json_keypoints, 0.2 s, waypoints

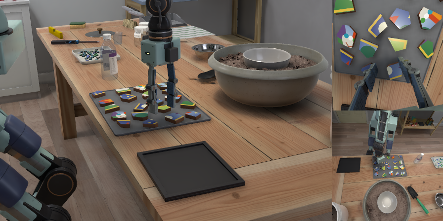R 474 45 51, 0 0 -100, 79 62 0, 57. Base. Camera 359 -1178 510, 9 93 -37, 99 -11 -3
{"arm": {"points": [473.7, 45.6, 171.1, 443.5, 21.8, 51.1, 503.8, 69.0, 51.1]}, "base": [0.0, 0.0, 0.000]}

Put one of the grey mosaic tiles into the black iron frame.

{"arm": {"points": [478.2, 44.6, 173.6, 446.1, 19.2, 53.6, 510.3, 69.5, 53.5]}}
